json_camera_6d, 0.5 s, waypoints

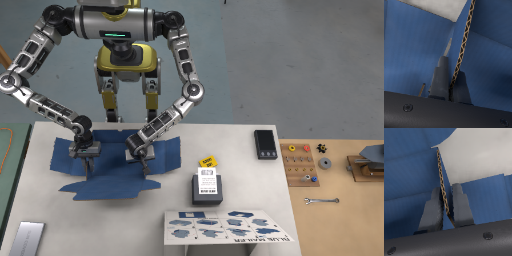R -430 168 1137, -6 85 52, -99 0 -11, 14. L -209 148 1185, -2 42 91, -98 17 -10, 2. Base. Camera 1176, 9 -47 -88
{"right": {"position": [-0.430, 0.168, 1.137], "rotation": [0.090, 0.521, -0.849, -0.994, -0.002, -0.106], "gripper": 0.014}, "left": {"position": [-0.209, 0.148, 1.185], "rotation": [0.196, 0.889, -0.413, -0.980, 0.171, -0.097], "gripper": 0.002}, "base": [0.000, 0.000, 0.000]}

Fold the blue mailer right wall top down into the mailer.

{"right": {"position": [-0.431, 0.154, 1.137], "rotation": [0.090, 0.516, -0.852, -0.994, -0.002, -0.107], "gripper": 0.040}, "left": {"position": [-0.209, 0.148, 1.186], "rotation": [0.200, 0.880, -0.431, -0.980, 0.173, -0.102], "gripper": 0.000}, "base": [0.000, 0.000, 0.000]}
